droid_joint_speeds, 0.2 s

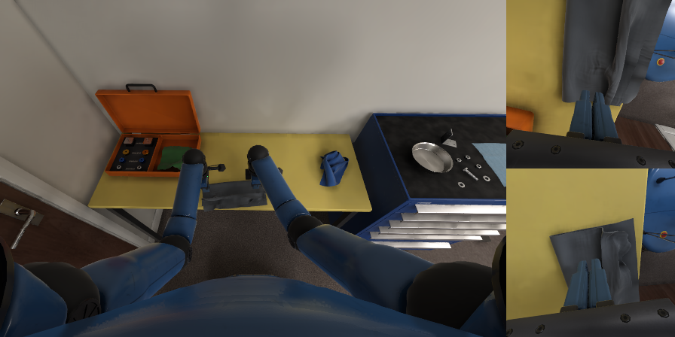R joints -23 25 63 1 -88 -71, 543 -12 57, 0 3 -100, -100 -7 0, 6. L joints -1 15 79 0 -94 96, 527 208 57, 0 0 -100, -100 -8 0, 7. Torso joints 774. Base. Head 0 57. Camera 100 0 887, 54 0 -84, 0 -100 0

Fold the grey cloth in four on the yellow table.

[0.05, 0.19, -0.46, 0.04, 0.27, -0.08, 1.00, -0.10, 0.13, -0.32, 0.00, 0.19, 0.12, 1.00, 0.000, 0.000, 0.000, 0.00, 0.00, 0.00]
